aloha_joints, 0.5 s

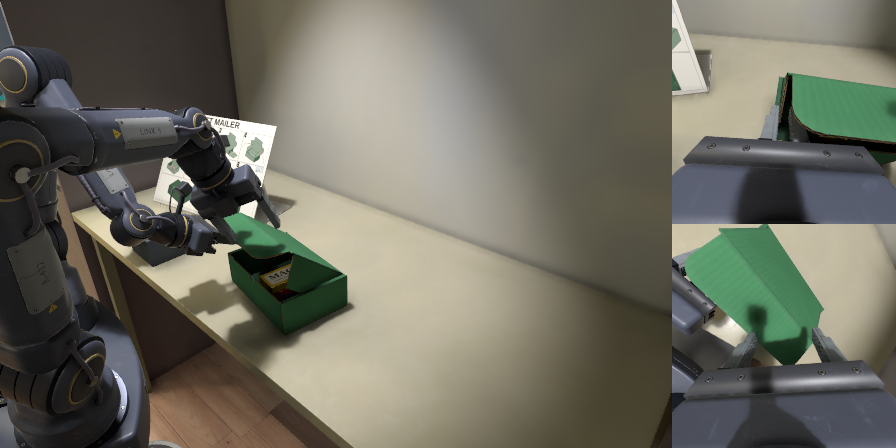R joints -40 5 -7 110 -35 57 -12, 419 -109 207, 44 1 -90, 76 -55 36, 80. L joints -51 29 -7 134 -115 55 145, 439 37 115, 90 4 -44, 6 -100 4, 14. Torso joints 403. Base. Camera 129 -807 599, 50 73 -46, 82 -57 -2
[-0.896, 0.509, -0.115, 2.338, -2.001, 0.963, 2.533, 0.13, -0.691, 0.082, -0.115, 1.916, -0.605, 0.999, -0.203, 0.72, 0.403, 0.000, 0.000, 0.000]

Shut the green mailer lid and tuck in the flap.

[-0.900, 0.309, -0.114, 2.369, -1.786, 0.848, 2.221, 0.13, -0.691, 0.083, -0.115, 1.918, -0.607, 0.997, -0.200, 0.72, 0.403, 0.000, 0.000, 0.000]
